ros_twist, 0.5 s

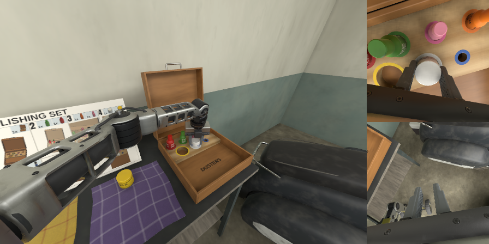R 338 -340 268, 35 1 -94, 0 -100 -1, 22. L 615 86 49, 17 5 -98, 30 -95 0, 43. Base. Head 15 30. Camera 128 23 452, 84 22 -50, 25 -97 0

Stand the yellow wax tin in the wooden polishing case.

right_twist: {linear: {x: 0.000, y: 0.000, z: 0.000}, angular: {x: 0.00, y: 0.00, z: 0.00}}
right_gripper: {position: 0.022}
left_twist: {linear: {x: -0.006, y: -0.001, z: 0.030}, angular: {x: 0.00, y: 0.00, z: 0.00}}
left_gripper: {position: 0.054}
cmd_vel: {linear: {x: 0.000, y: 0.000}, angular: {z: 0.000}}
head: {pan: 0.00, tilt: 0.00}
